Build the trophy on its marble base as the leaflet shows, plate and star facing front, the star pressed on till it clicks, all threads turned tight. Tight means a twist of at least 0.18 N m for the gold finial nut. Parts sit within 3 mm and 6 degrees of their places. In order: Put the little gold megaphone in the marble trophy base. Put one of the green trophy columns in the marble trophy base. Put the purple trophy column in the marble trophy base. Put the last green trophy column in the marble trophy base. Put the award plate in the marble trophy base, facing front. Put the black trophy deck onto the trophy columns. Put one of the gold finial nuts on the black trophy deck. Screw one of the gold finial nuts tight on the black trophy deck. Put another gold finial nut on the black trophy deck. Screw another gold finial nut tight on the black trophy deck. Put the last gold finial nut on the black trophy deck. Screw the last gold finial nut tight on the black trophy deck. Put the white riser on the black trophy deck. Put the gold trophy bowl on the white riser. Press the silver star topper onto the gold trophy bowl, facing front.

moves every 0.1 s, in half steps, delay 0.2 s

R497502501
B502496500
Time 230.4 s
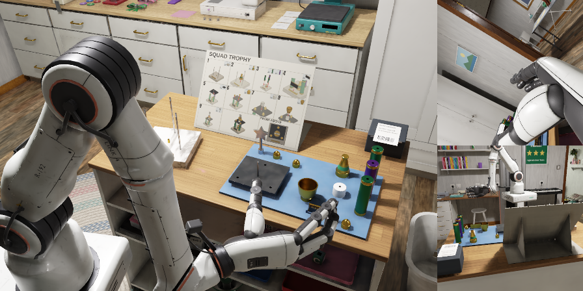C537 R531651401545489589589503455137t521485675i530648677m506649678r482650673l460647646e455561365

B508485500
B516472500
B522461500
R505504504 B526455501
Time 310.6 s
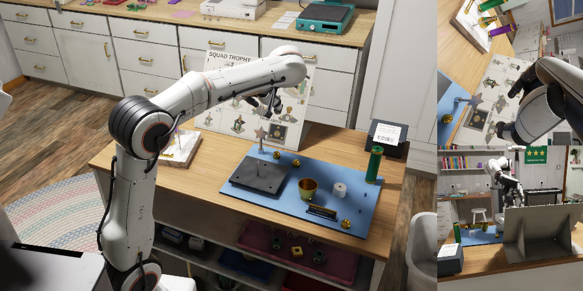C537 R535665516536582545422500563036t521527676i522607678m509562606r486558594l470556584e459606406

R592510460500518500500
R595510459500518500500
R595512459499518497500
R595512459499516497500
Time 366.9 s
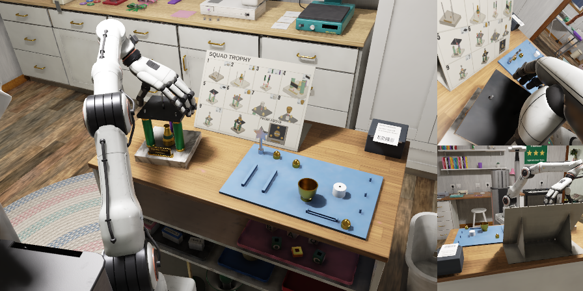C537 R447676544502600500597498475137t524467665i530663668m506662670r483660666l461654641e429623446

R501500498t500502501
R501492498
R499480497
R499472497
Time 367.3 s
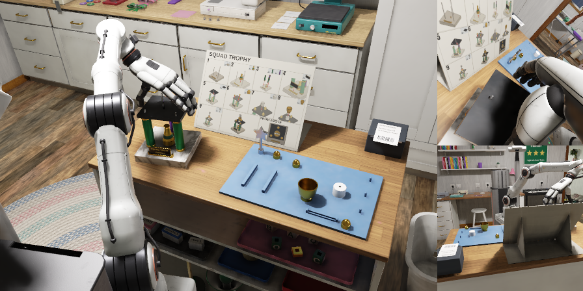C537 R447675544502600500597498475137t522470667i530663668m506663669r483664664l460660637e429623446

R501472498
R501480498
R501492498
R501500498
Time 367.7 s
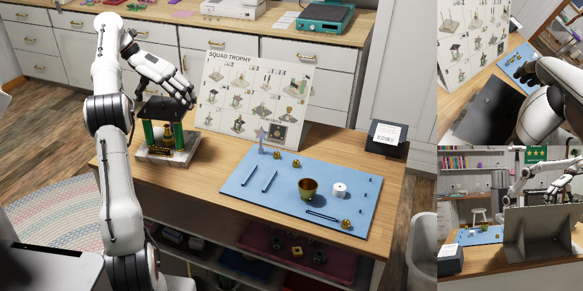C537 R447669544502600500597498475137t521470667i530663668m506663669r483664664l460660637e429623447

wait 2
Rt500501500i500499500
Rt500503502i501496503m500498501r499487503l500499501
Rt500510506i502488507m501493504r499450501l501470514
Rt501512507i503488507m502489507r502402466l506422507
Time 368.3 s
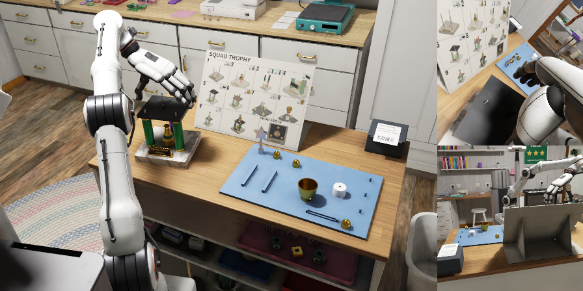C537 R447669544502600500597498475137t522471667i531662669m506663669r483661664l460660637e429624447

Rt502513507i502492505m503489507r503411440l510401468
Rt500508504i501496503r504450433l507431438
Rt499503501m501496502l505473447
Rr501499486l501497476
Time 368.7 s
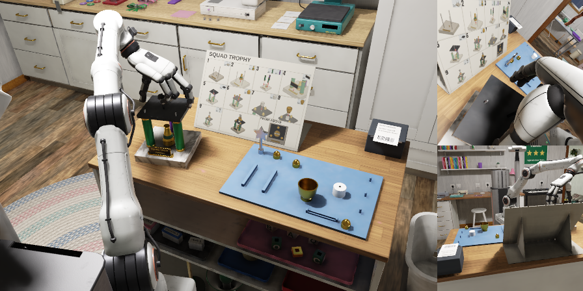C537 R447669544502600500597498475137t522485675i533650676m509650677r485557603l469555601e429624447

Rr501500497l501500496
R502492496t500509501i500495500m500494500r500500498l500501494
R502476496t500515502i501490500m500488500
R509456495500496500500i501490499m500488500
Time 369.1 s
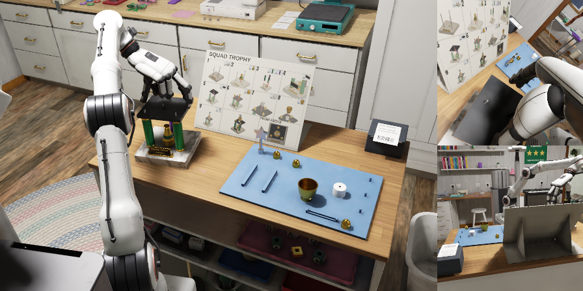C537 R447669544502600500597498475137t521486675i533645678m509648678r486557595l470555589e429624447

R519438493500492500500i501495498m500488500
R535430488500490500500t500503500i500494499m500488500
R551434482500488500500t500498498i500489500m500488500
R568448479500486500500t500487497i500487500m500488500
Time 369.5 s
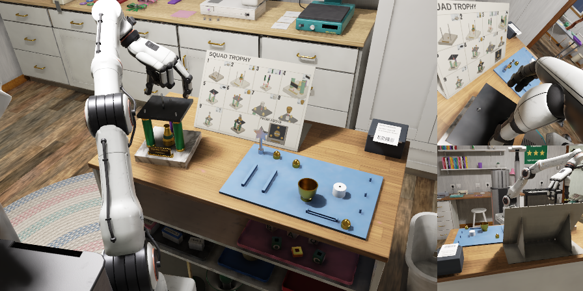C537 R451656543502600500598498480110t522501679i534634678m509632678r486557594l469555585e430623447

R577464477500486500500t500488499i500487500m500488500
R585480476502486501500i500487500m500488500
R588492474502484501500i500487500m500488500
R588498474501484498500i500488500m500488500
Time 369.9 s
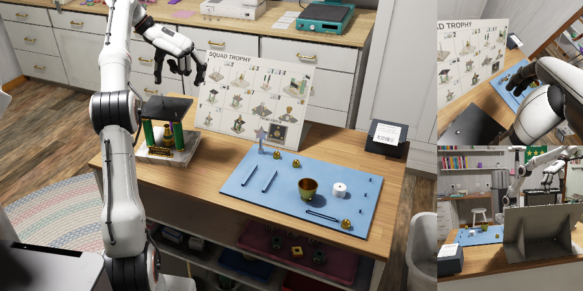C537 R467647539501600500600499491107t522488676i534617678m509616678r486557594l469555585e437617439

R588504474501484498500i500488500m500488500
R587508475503484499500i500489500m500489500
R587508475503482499500t500510502i500499500m500499500r500500499l501500499
R587508475503482499500t500504500i500499500m500499500r500501500l501500500
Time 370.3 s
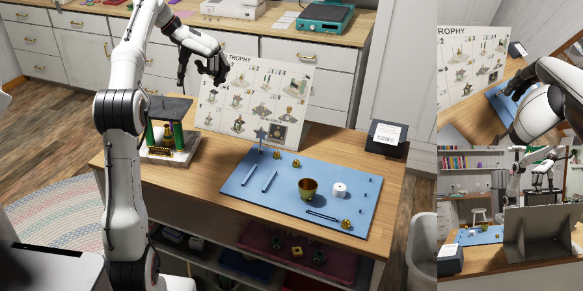C537 R487648533500600499600500504092t522488676i534601678m509601678r486557594l469555585e443611428

R585510475503482499500t500508500i500498500m500498500
R585512475501482498500t500508499
R587512475502482496500t500511500i500497500
R585520476504482497500t500511500
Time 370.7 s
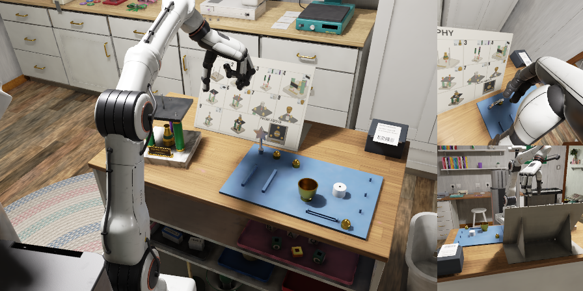C537 R506650528500600499598500518079t522498677i534598678m509598678r486557594l470555585e447608420

R583530476503482499500t500512500
R577544479503484499500t500513500
R569556482501484498500t500514500
R557566483501484498500t500514500
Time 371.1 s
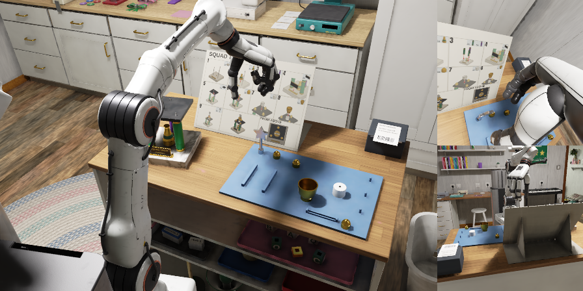C537 R524656523500600500595501532063t522513677i534597678m509598678r486558594l470555585e451606415

R547576485503484499500t499514500
R539584488503484499500t500514500
R531588491503486499500t500507499i499496499m500496499r500500499l500500499
R521590493501486498500t501514497i499492499m500492498r500500496l501501497
